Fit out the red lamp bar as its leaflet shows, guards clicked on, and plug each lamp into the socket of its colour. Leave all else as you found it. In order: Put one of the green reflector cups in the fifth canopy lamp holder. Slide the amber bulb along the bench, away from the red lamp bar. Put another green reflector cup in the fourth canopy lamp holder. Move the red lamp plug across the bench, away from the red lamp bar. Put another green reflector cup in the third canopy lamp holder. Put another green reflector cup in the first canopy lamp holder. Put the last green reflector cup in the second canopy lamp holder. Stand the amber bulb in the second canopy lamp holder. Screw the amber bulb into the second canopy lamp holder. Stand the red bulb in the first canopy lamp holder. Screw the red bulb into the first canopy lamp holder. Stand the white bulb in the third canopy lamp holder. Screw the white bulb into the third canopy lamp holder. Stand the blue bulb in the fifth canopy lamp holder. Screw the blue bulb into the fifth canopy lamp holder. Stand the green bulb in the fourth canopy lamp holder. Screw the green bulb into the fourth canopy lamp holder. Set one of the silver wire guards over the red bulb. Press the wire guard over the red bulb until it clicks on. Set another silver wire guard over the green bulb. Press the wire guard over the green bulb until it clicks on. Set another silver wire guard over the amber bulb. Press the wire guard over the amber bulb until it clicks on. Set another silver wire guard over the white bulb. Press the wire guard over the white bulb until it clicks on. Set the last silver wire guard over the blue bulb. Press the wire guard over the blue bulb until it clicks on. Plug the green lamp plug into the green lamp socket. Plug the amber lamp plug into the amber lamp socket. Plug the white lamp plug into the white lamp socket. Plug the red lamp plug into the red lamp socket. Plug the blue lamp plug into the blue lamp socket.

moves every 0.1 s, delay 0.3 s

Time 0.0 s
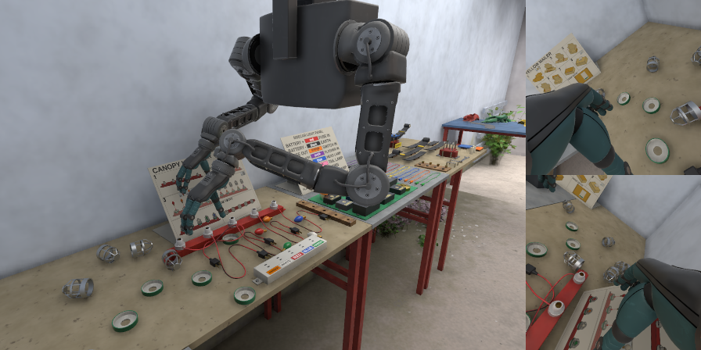C519 R439598514500600500425500433096t515488623i521606624m504606625r487607622e503532606 L457596440500600499574500567096t515512623i521394624m504394625r487393622e561568430

hold
R500498500 L500498500
R500492500e500492500 L500491500e500492500
R500483500e500483500 L500483500e500483500
R500475500e500476500 L499475500e500477500
R500473500e500476501 L500473500e499477500
R500474500e500476501 L500474500e499478500
R500476500e500477500 L500476500e500478500
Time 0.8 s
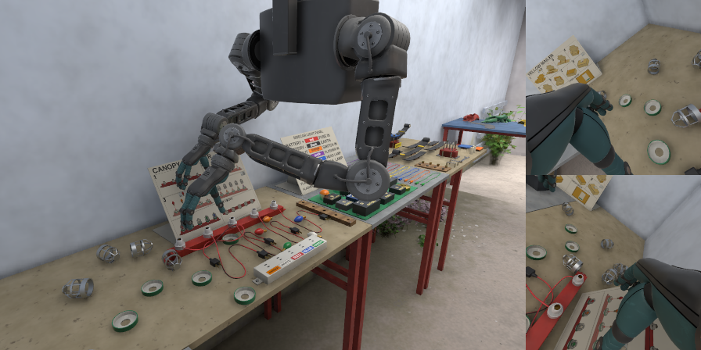C519 R439594514500600500425500433096t515488623i521606624m504606625r487607622e503529607 L457591440500600499574501567096t515512623i521394624m504394625r487393622e561565430

R500478500e500478500 L500479500e500478500
R500479500e500478500 L500479500e500478500
R500479500e500478500 L500480500e501478500
R500482500e500479499 L500483500e502478500
R500490500e501485498 L501490500e502483500
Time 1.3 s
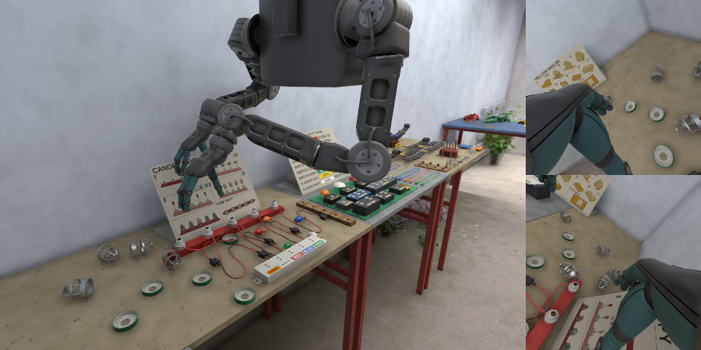C519 R439581514501600500425500433096t515488623i521606624m504606625r487607622e503517607 L457579440500600499574501567096t515512623i521394624m504394625r487393622e561553430

hold
hold
hold
L499499500
hold
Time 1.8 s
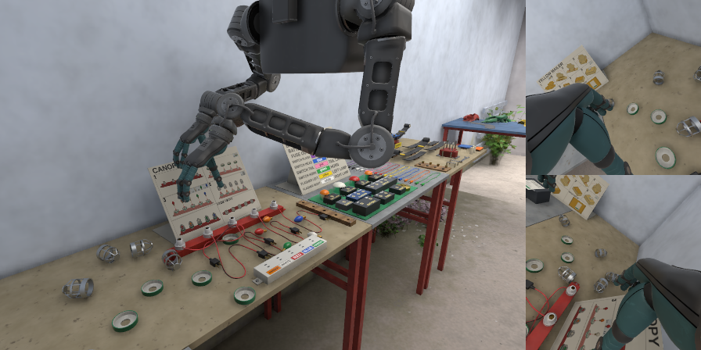C519 R439576514501600500425500433096t515488623i521606624m504606625r487607622e504509606 L457573440500600499574500567096t515512623i521394624m504394625r487393622e561544430

hold
Lr500504501
Li501500500m501500500r500524499
Li502500500m502500500r501558481
Lr502560455
Li502500500r503540449
hold
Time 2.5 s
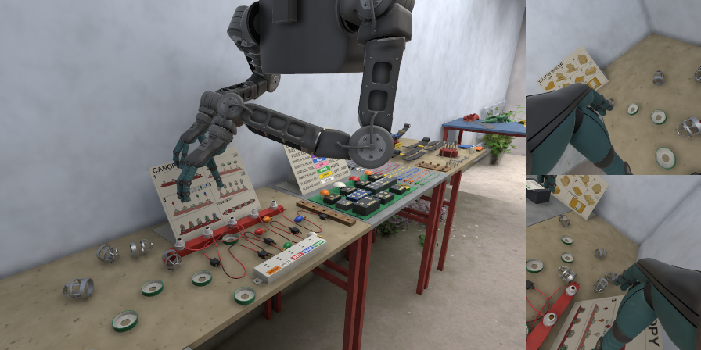C519 R439576514501600500425500433096t515488623i521606624m504606625r487607622e504509606 L457573440500600499574500567096t515512623i521394624m504394625r487400622e561545430

hold
Lr500500494
L500501500t500492501i500511501m500508500r500499496
L499506499500502500500t500488501i500513501m500512500
L498514499500505500500t500492501i500507500m500512500
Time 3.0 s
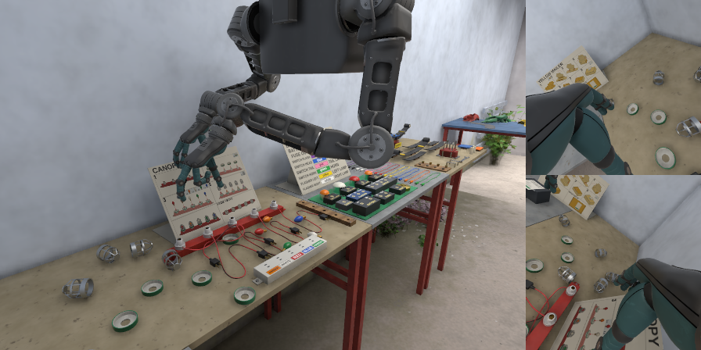C519 R439576514501600500425500433096t515488623i521606624m504606625r487607622e504509606 L457573440500600499574501567096t515512623i524395624m506394625r490461570e561545430

L496525497500509500500t500495500i500504500m500505500
L493535497500513500500t500497500
L492546496500517500500t500485501i499508501m500505500r500500499
L491554495501519500500t500495501i500502500m500502500r500500501
L491559495501521500500t500501500i500499500r500500501e498495482
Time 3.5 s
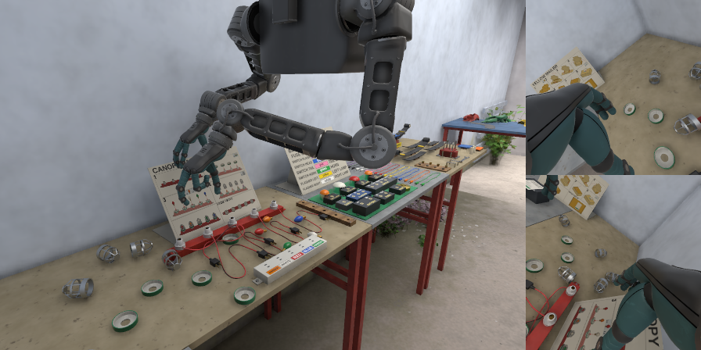C519 R439576514501600500425500433096t515488623i521606624m504606625r487607622e504509606 L456578440500600499578501562081t515502624i524406625m506406625r490460566e562544429

L492560496501522501500r500500501e493494483
L494560497500522501500e489494486
L497557498500520501500e485494490
L497549498501517500500e483495493
L498539498501514500500e483496496
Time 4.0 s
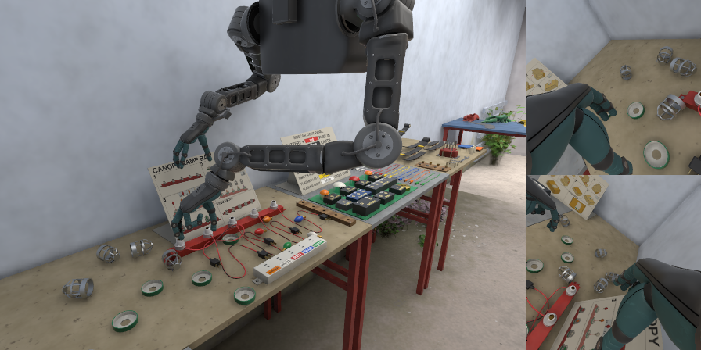C519 R439576514500600500425500433096t515488623i521606624m504606625r487607622e504509606 L451605438500600500594500533074t515497625i524408626m506408625r490460566e562542421

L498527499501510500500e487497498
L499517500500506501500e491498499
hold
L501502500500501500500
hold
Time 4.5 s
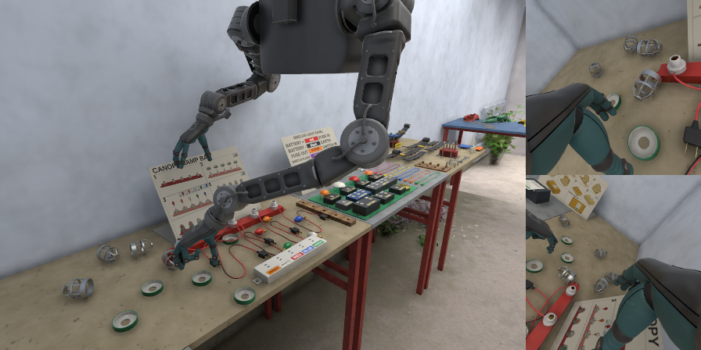C519 R439575514500600500425500433096t515488623i521606624m504606625r487607622e504509606 L450628437500600500600500506076t515499625i524408626m506408625r490460566e554540418

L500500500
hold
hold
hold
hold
